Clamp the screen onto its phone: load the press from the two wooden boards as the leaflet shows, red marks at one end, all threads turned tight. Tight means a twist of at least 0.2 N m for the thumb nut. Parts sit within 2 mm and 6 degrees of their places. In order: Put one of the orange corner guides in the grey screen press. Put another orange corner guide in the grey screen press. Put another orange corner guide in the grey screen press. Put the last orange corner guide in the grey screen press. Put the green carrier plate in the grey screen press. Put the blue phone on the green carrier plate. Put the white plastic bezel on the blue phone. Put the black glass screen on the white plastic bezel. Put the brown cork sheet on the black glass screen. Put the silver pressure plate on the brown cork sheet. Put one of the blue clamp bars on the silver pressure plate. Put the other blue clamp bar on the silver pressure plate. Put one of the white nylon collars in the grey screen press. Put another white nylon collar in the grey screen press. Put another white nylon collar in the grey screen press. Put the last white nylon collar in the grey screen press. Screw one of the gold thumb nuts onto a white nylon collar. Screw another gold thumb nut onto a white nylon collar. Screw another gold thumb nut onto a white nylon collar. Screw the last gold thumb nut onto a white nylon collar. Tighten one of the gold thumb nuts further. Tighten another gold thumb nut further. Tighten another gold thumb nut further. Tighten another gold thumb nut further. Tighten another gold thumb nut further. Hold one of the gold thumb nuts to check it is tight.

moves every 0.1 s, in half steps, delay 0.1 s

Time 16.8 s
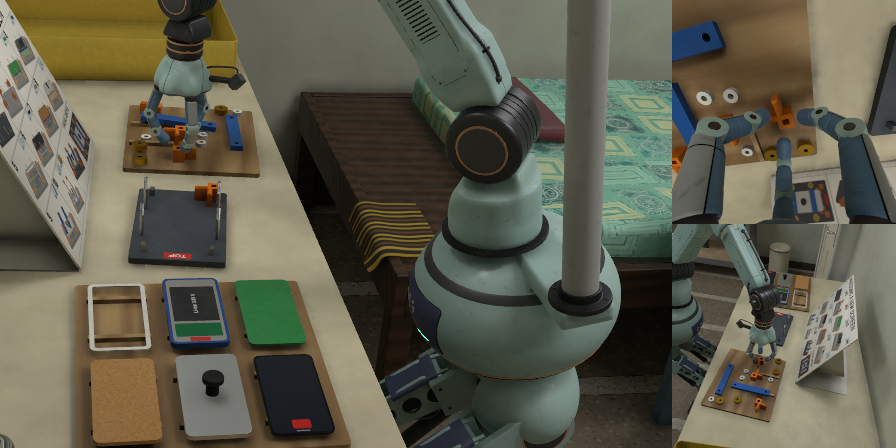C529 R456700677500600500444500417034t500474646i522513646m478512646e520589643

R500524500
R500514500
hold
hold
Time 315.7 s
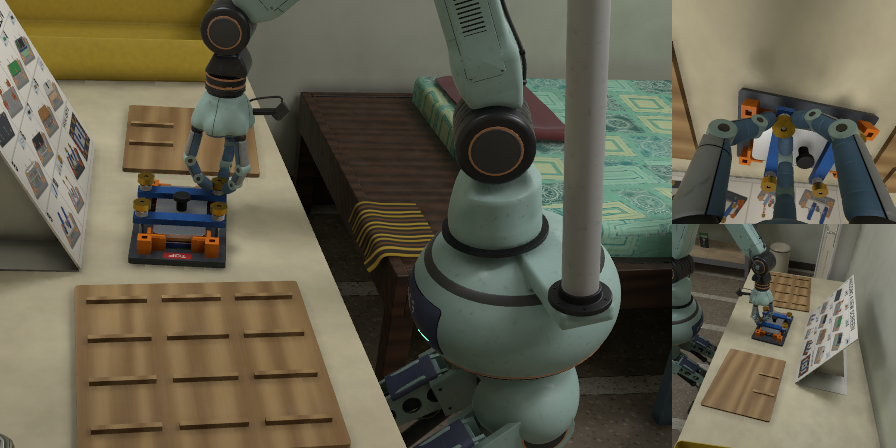C529 R477694631500600500467500406020t500482647i516508646m485511646e542575624

R502500499498608501500
R499500498500608500500i491501497m505493497
R500500500500606500500
R500500500500606500500i490503497m505490496
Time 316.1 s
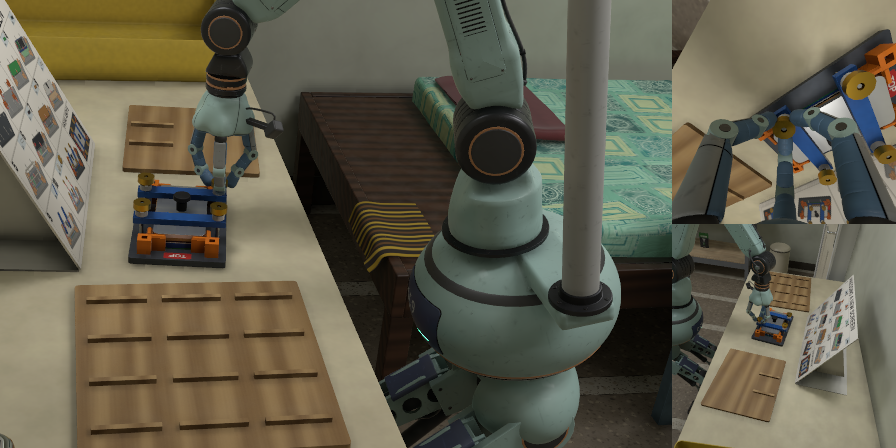C529 R477694631500600500409500459020t500482647i517506646m485510646e542575624

R500500500498610501500
R498500501498610501500
R498500501500610500500
R500500500500610500500
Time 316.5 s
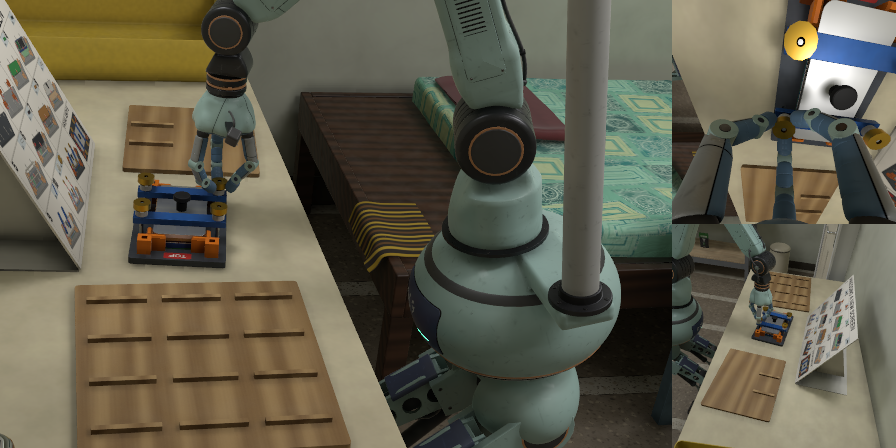C529 R477694631500600500408500540020t500482647i516507646m484510647e542574624

R501500502500606500500t500507497i489503497m507489495
R501500502500608500500t500506497i491503497m506490495
R501500502500608500500i490503497
R501500502498606501500t500507497i489502497m507489495
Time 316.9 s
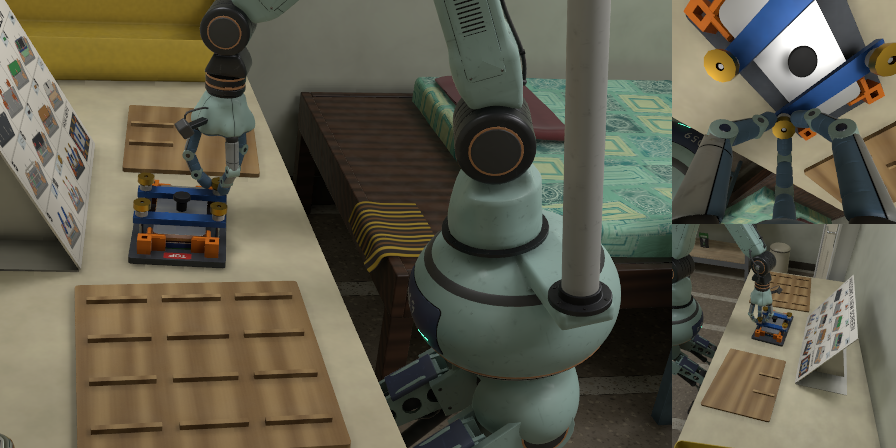C529 R477694631501600500466500594020t500482646i516508646m485510646e542575624

R500500500498608501500t500508497i488502496
R499500498501606502500t500509496i491496496m507488495
R497500499500602500500i490495495m508493495
R500500500500562500500i488497495
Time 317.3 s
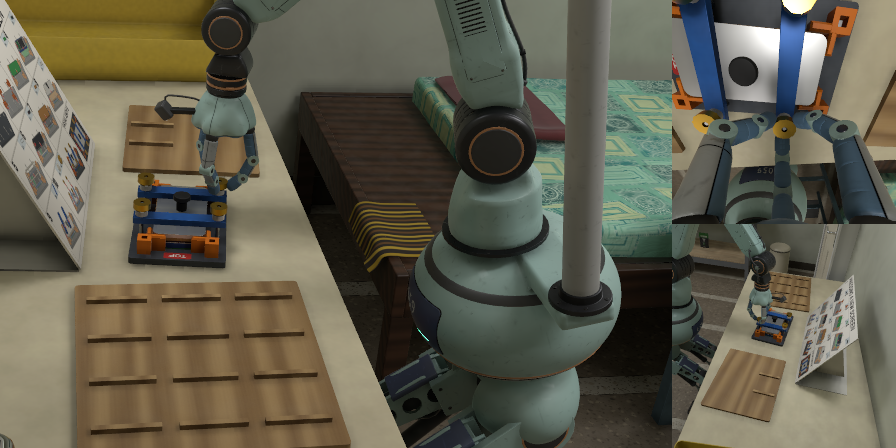C529 R477694631500600500544500590020t500482646i516509646m484508646e542574624

R500500500500524500500i487499495m509490495
hold
hold
R500500500500492500500t500506497i493496497m506493496
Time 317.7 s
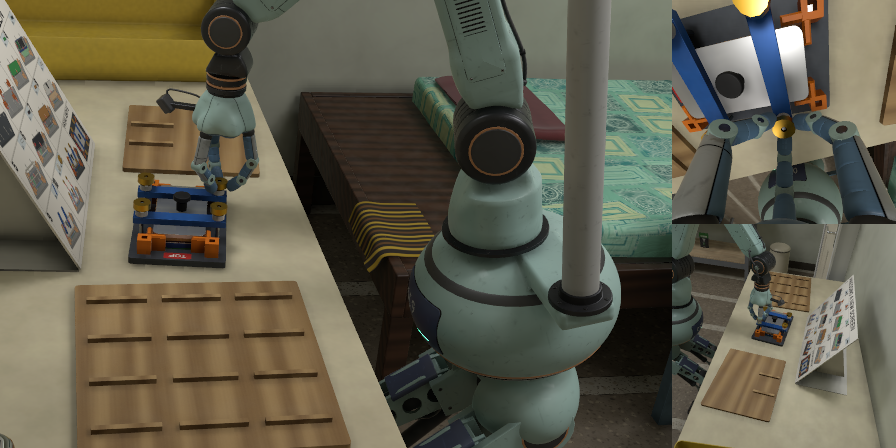C529 R477694631500600500560500580019t500482646i514511646m485509646e542574624

R500500500500480500500t500502499i498499499m502497499
R500500500500454500500t500499500i501500500m499501500
R500500500500430500500t500497500i503501500m497502500
R500500500500418500500t500496500i505502500m496503500
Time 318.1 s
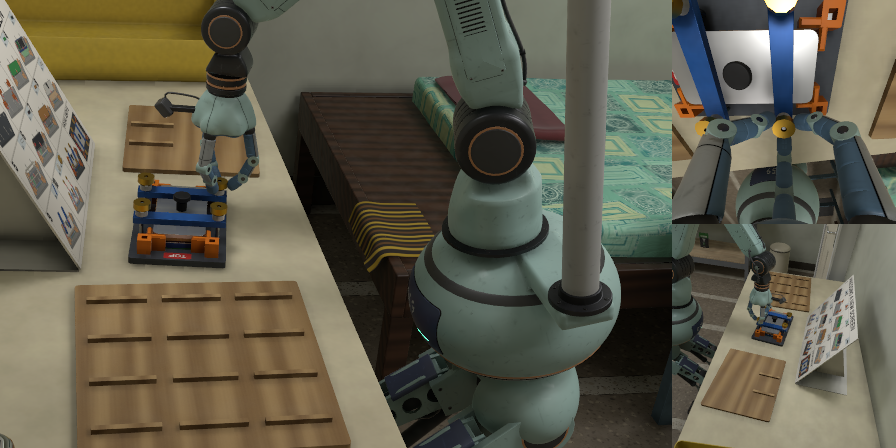C529 R477694631500600500538500592022t500480647i515513646m484510646e542574624

R500500500500416500500t500497500i504501500
R500500500500418500500t500498500
R500500500500424500500t500498500i502499500m498501500
R500500500500452500500
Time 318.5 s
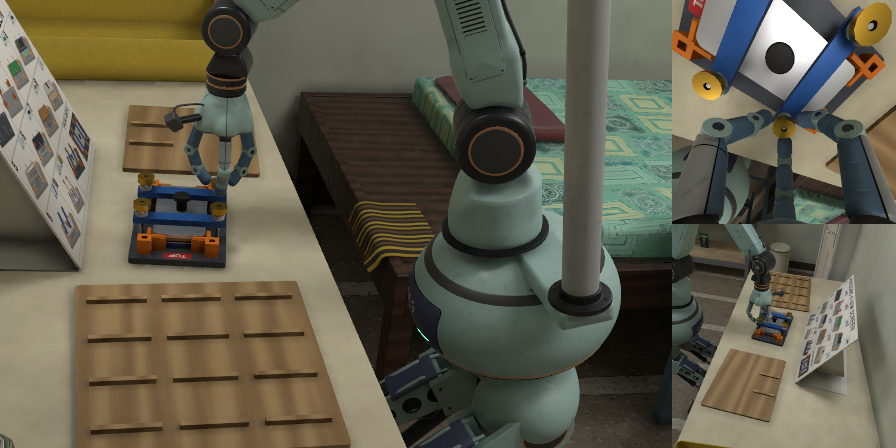C529 R477694631500600500477500597030t500477647i519514646m481512646e542574624

R500500500500484500500i502499500m499500500
hold
hold
Rt500505500i496497500m504497500
hold
